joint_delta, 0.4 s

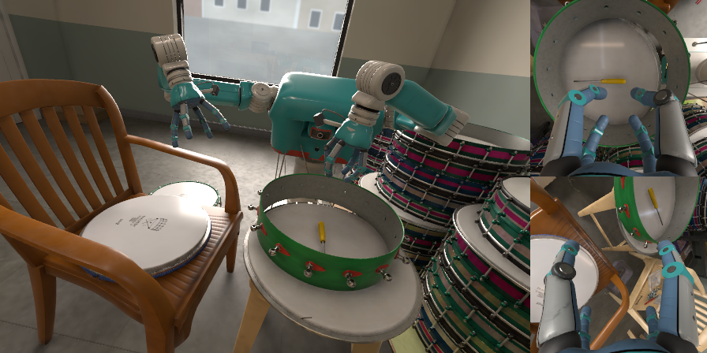R joints 71 85 -20 95 109 -88 28, 559 -356 752, 26 46 -85, 96 1 29, 126, tips 0 -73 123, 72 0 123, 0 72 123, -72 0 123. L joints 115 28 -56 66 -89 102 -70, 581 1 722, 1 -14 -99, -71 -70 9, 48, tips 0 31 123, 30 0 123, 0 -30 123, -30 0 123. Torso joints 73. Camera 1123 -128 959, -88 -7 -46, -14 98 11

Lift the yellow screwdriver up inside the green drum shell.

R587506266367539526259500 L500500500499500500500501t500500500i500500500m500500500r500500500
